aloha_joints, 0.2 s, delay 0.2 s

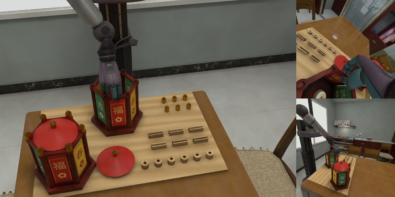R joints 51 74 45 110 35 -31 -83, 528 -59 997, -4 -1 -100, 100 4 -4, 8, tips 16 34 124, 23 57 125, 5 57 125, -10 43 56, -22 42 50. Torso joints 957. Base. Camera 1427 -115 1756, -74 15 -65, 19 98 0
[0.886, 1.294, 0.777, 1.915, 0.607, -0.546, -1.456, 0.09, 0.016, 0.034, 0.124, 0.023, 0.057, 0.125, 0.005, 0.057, 0.125, -0.010, 0.043, 0.056, -0.022, 0.042, 0.050, 0.957, 0.000, 0.000, 0.000]

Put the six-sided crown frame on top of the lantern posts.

[0.885, 1.289, 0.778, 1.916, 0.614, -0.545, -1.458, 0.10, 0.015, 0.031, 0.124, 0.022, 0.059, 0.125, 0.005, 0.059, 0.125, -0.010, 0.043, 0.056, -0.021, 0.042, 0.050, 0.956, 0.000, 0.000, 0.000]
